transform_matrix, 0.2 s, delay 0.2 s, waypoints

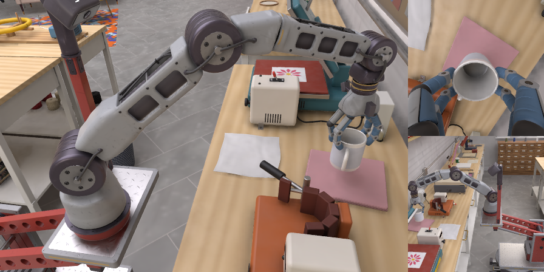R 965 243 150, 1 0 -100, 94 34 0, 68, tips 20 -43 146, 18 41 146, -18 39 146, -18 -41 146. Base. Camera 733 -533 693, -19 80 -58, 98 19 -6
matrix: -0.341 0.940 0.006 0.965 0.940 0.341 -0.004 0.243 -0.006 0.005 -1.000 0.150; gripper: 0.068; thumb: 0.020 -0.043 0.146; index: 0.018 0.041 0.146; middle: -0.018 0.039 0.146; ring: -0.018 -0.041 0.146
base: 0.000 0.000 0.000

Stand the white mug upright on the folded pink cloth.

matrix: -0.351 0.936 0.005 0.966 0.936 0.351 -0.003 0.245 -0.004 0.003 -1.000 0.120; gripper: 0.054; thumb: 0.019 -0.004 0.135; index: 0.020 -0.012 0.125; middle: -0.016 -0.013 0.123; ring: -0.016 0.010 0.126
base: -0.001 0.000 0.000
